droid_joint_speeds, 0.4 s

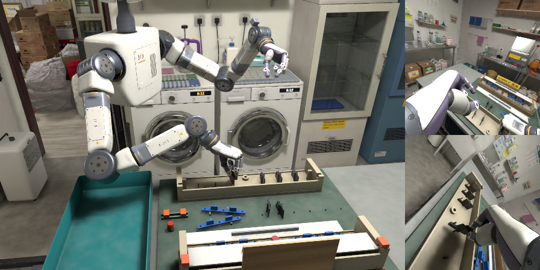R joints 27 37 -36 114 19 -72 16, 569 -196 76, 23 -20 -95, 90 41 13, 0, tips 15 40 125, 16 53 126, 6 44 65, -10 41 58, -21 41 52. L joints 55 21 -22 99 61 -74 49, 622 43 374, 0 -78 -62, -98 12 -15, 8, tips 15 -30 125, 15 -63 126, 6 -43 74, -10 -41 66, -21 -39 60. Torso joints 780. Camera 834 -1050 717, -36 80 -47, 92 40 -1

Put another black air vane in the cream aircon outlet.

[-0.05, -0.01, -0.02, -0.05, -0.05, 0.08, 0.01, 1.00, 0.000, 0.000, 0.000, 0.000, 0.000, 0.000, 0.000, 0.000, 0.000, 0.000, 0.000, 0.000, 0.000, 0.000, 0.000, 0.00, 0.00, 0.00, 0.00, 0.00, 0.00, 0.00, 0.92, 0.000, 0.000, 0.000, 0.000, 0.000, 0.000, 0.000, 0.000, 0.000, 0.000, 0.000, 0.000, 0.000, 0.000, 0.000, 0.000]
